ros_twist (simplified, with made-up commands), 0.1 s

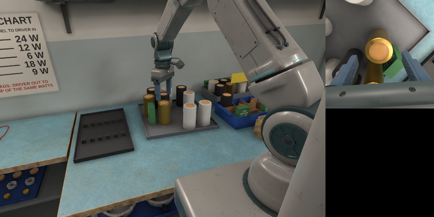R 599 116 152, -1 0 -100, -65 76 0, 74. Base. Camera -161 333 486, 86 -24 -45, -28 -96 -3

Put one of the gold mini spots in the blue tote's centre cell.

twist: {linear: {x: 0.005, y: -0.001, z: -0.066}, angular: {x: 0.00, y: 0.00, z: 0.00}}
gripper: {position: 0.074}
cmd_vel: {linear: {x: 0.000, y: 0.000}, angular: {z: 0.00}}
